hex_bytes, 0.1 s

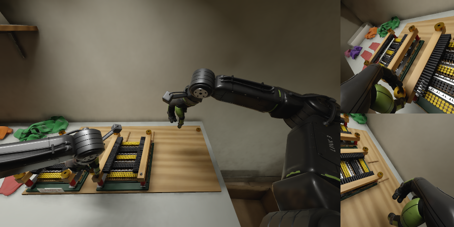R 26 324 436, 0 100 -1, -50 1 87, 30, tips 15 24 124, 24 69 125, 6 69 125, -10 40 66, -21 39 59. L -291 445 299, 2 100 -2, 87 -2 -48, 22, tips 15 -29 124, 24 -66 125, 6 -65 125, -10 -43 56, -22 -41 51. Base. Camera 586, 0 54 84, 100 0 0

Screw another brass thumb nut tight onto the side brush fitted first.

800800800800800800AFD80080080080080080080080080080080080080080080080780480E8147FE7F9EE2800800800800800800800800800800800800800800800800800800
